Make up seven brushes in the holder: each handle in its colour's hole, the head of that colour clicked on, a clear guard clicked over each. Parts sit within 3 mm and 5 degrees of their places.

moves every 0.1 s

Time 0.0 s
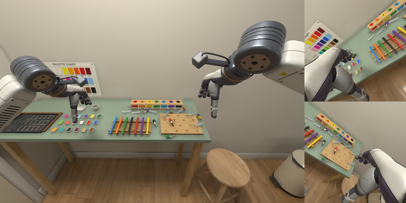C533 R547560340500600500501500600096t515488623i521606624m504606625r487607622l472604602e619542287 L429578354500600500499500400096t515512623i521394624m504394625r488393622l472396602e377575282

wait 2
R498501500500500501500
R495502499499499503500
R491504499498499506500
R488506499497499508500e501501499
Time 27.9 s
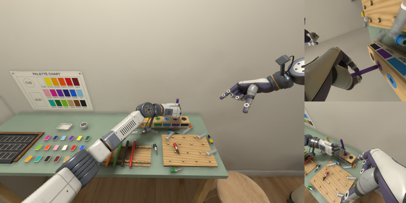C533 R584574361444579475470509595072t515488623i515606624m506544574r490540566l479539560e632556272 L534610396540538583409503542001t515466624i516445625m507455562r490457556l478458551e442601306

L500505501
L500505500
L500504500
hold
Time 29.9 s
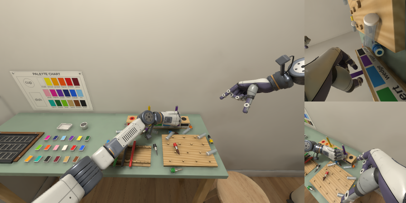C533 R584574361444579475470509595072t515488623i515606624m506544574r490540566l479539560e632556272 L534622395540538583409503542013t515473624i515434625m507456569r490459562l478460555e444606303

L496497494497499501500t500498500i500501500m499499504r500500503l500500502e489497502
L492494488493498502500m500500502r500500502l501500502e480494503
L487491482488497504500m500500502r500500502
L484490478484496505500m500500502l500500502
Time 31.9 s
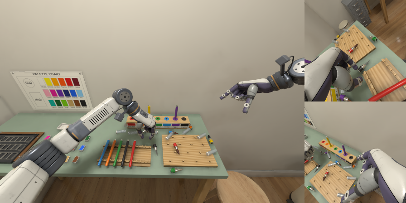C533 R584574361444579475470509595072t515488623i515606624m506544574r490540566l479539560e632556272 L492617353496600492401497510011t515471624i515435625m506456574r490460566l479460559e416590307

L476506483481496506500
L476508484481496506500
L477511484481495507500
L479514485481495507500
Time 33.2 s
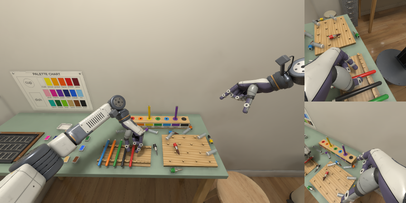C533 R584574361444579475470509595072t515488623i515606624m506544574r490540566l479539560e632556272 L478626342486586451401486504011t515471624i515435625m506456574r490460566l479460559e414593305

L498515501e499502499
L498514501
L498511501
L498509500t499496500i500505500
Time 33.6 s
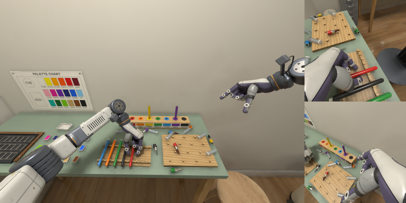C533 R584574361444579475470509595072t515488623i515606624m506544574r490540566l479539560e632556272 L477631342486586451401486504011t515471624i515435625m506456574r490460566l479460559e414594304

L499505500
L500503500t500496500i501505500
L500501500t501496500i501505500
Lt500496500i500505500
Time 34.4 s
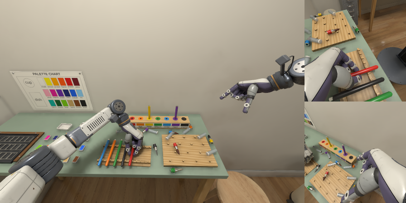C533 R584574361444579475470509595072t515488623i515606624m506544574r490540566l479539560e632556272 L477631343486587453401486504001t515466624i516443625m506456573r490460565l478460559e414594304

L498480509511499500500m500500497
L497479513516499500500m500500497r500500497l501500497
L497480516519499500500m500500497r500500497
L497482518520499500500m500500497r500500497l500500498
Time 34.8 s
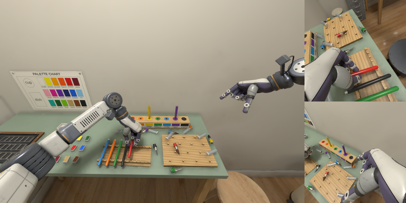C533 R584574361444579475470509595072t515488623i515606624m506544574r490540566l479539560e632556272 L476623350486596474401486499000t515465624i516443625m506456569r490460561l479460555e409590304

L497483519520499500500t502489497m500500497r500500497l500500498
L496485519520499500500
L496487520520499500500m500500497r500499497l500499498
L496487521520499500500
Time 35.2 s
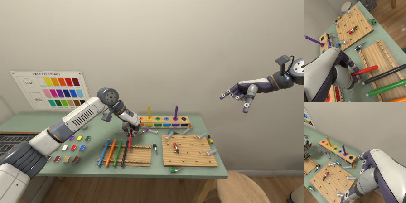C533 R584574361444579475470509595072t515488623i515606624m506544574r490540566l479539560e632556272 L474617359486599502401486494000t515465624i516443625m507456566r491460558l479460553e405588302

L497488521520499500500m500500497l500499498
L497489521520499500500r499499499
L496491521520499500500
L496491522520499500500
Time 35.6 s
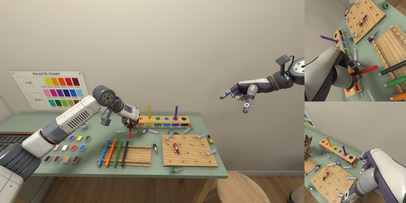C533 R584574361444579475470509595072t515488623i515606624m506544574r490540566l479539560e631556272 L473612369486595529401489489000t515465624i516443625m507456563r490459557l478459551e401587300

L496492522520499500500m500499499r500498499l500499499e491500494
L497494522520499500500e491500494
L497495522521499500500e493504493
L497496523521499500500
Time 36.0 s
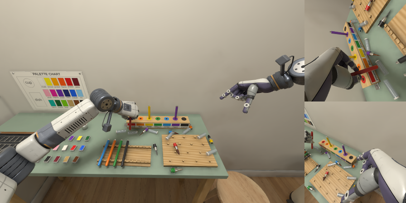C533 R584574361444579475470509595072t515488623i515606624m506544574r490540566l479539560e631556272 L471609379485582555402492484001t515465624i516443625m507455563r490457556l478458551e398588298

L497496524520499500500
L497498524520499500500
L497500525520499500500
L498503524520499500500
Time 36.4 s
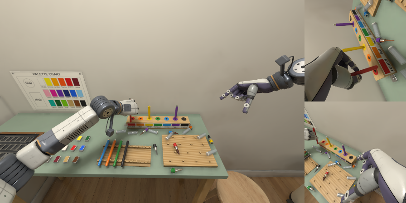C533 R584574361444579475470509595072t515488623i515606624m506544574r490540566l479539560e632556272 L470608390484564576402497481001t515465624i516443625m507455563r490457556l478458551e397592295

L499505521518499500500
L500506515514499500500
L500504509508500500500
hold
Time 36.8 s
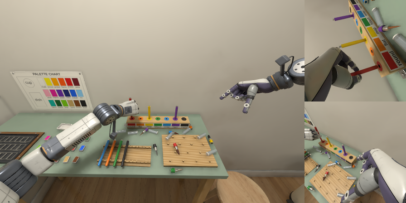C533 R584574361444579475470509595072t515488623i515606624m506544574r490540566l479539560e632556272 L470609396483550585402500480001t515465624i516443625m507455563r490457556l478458551e399597293

hold
hold
L500502500503500499500
L499504501505500499500
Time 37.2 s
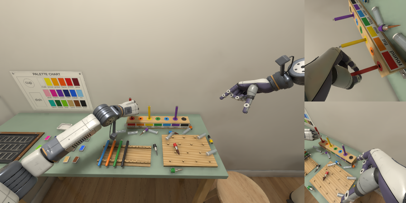C533 R584574361444579475470509595072t515488623i515606624m506544574r490540566l479539560e631556272 L470610396484548586402502481001t515465624i516443625m507455563r490457556l478458551e399598293

L499506501504500499500
L499504501
L500504500
L501504500
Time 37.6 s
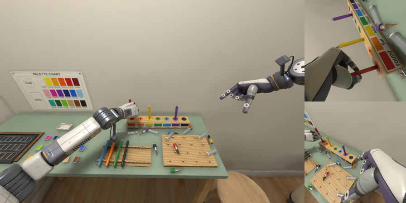C533 R584574361444579475470509595072t515488623i515606624m506544574r490540566l479539560e632556272 L470611397484546587402503481001t515465624i516443625m507455563r490457556l478458551e399600292

hold
hold
hold
L500506500
L500513500
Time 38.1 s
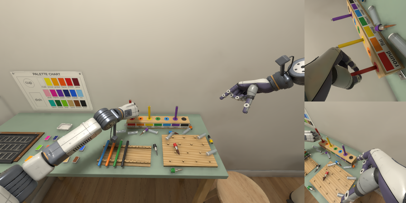C533 R584574361444579475470509595072t515488623i515606624m506544574r490540566l479539560e632556272 L470613397484546587402503481001t515465624i516443625m507455563r490457556l478458551e399600291

L500519500
L500519500
L500518500
L500514499t501491497i501507498
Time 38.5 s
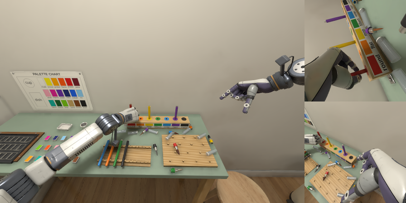C533 R584574361444579475470509595072t515488623i515606624m506544574r490540566l479539560e632556272 L470620397484546587402503481001t515465624i516443625m507455563r490457556l478458551e400603290

Lt500497499i500502499
L500502500t500501500i500499500
Lt500503500i500497500
Lt500505500i499496500
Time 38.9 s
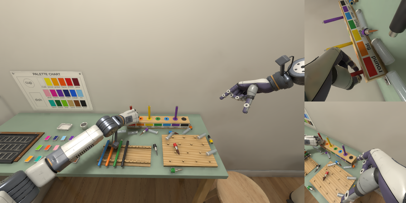C533 R584574361444579475470509595072t515488623i515606624m506544574r490540566l479539560e632556272 L470622397484546587402503481004t514466624i516441625m507455563r490457556l478458551e401604289

Lt500507500i499493500m500502503r500502504l500502504
Lt500505500m500501503r500501504l500501503
Lm500501507r500502507l501502506
L500500499t501499500i500500501m500500504r500501504l501500503
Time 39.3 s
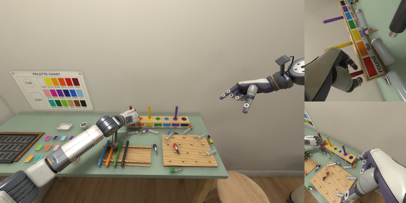C533 R584574361444579475470509595072t515488623i515606624m506544574r490540566l479539560e632556272 L470622397484546587402503481012t514472624i515434625m507456567r490459560l478460555e401604289

L501500493497501500500i500501500r500500503l500500503
L501499485493501499500m499500502r500500502l500500502
L500497477488502498500r500500502
L498496472483504497500m500500502r500500502
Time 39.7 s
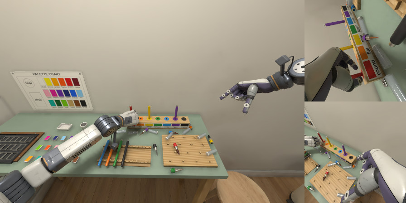C533 R584574361444579475470509595072t515488623i515606624m506544574r490540566l479539560e632556272 L470622391486554583402502482010t515471624i515435625m506457570r490459564l478460558e397602288

L494495471481505497500m500500502r500500502l500500501
L491495472480504497500m500500502
L489495473480504497500m500500502
L486494474480505497500m500500502l501501501
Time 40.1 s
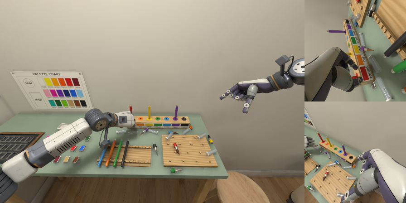C533 R584574361444579475470509595072t515488623i515606624m506544574r490540566l479539560e632556272 L467621378493575566401502487010t515471624i515435625m506457572r490459566l478460559e390594288

L484495476480505497500m500500502
L483495477480504497500
L482495477480504497500
L480496477480505498500
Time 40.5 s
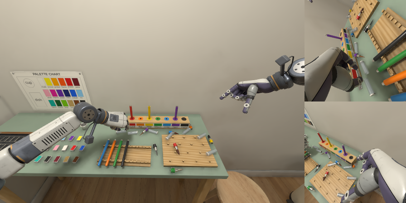C533 R584574361444579475470509595072t515488623i515606624m506544574r490540566l479539560e632556272 L461619367501590543400504493010t515471624i515435625m506457574r490459566l479461560e385588286

L480497478480505497500
L479497479480504497500
L479498479480504497500
L479499480480504498500
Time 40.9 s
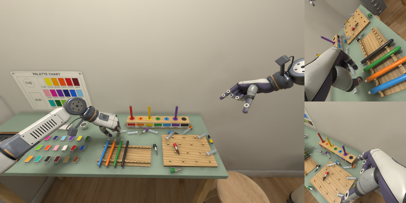C533 R584574361444579475470509595072t515488623i515606624m506544574r490540566l479539560e632556272 L452618357507598516400507498010t515471624i515435625m506457574r490459566l479461560e383586285

L479501480480504498500
L479503480481504497500
L479507481481504497500
L480511483481504498500
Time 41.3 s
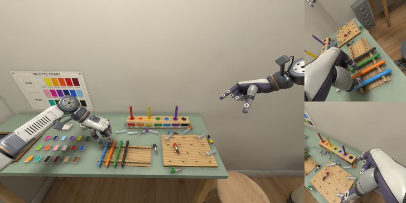C533 R584574361444579475470509595072t515488623i515606624m506544574r490540566l479539560e632556272 L444620348511599488401511501010t515471624i515435625m506457574r490459566l479461560e382585284

L487514488483504498500
L493514493487503498500
L498509497492502499500
hold
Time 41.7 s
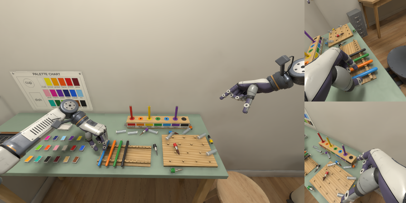C533 R584574361444579475470509595072t515488623i515606624m506544574r490540566l479539560e632556272 L440624343513594469401514503010t515471624i515435625m506457574r490459566l479461560e385587286

hold
L502506500
L503512501
L503515500
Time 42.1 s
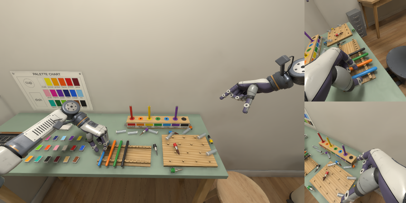C533 R584574361444579475470509595072t515488623i515606624m506544574r490540566l479539560e632556272 L441627343512594469401514503010t515471624i515435625m506457574r490459566l479461560e385588287

L502514500
L501512500
L501509500501499500500t500496500i501504500
L501505500
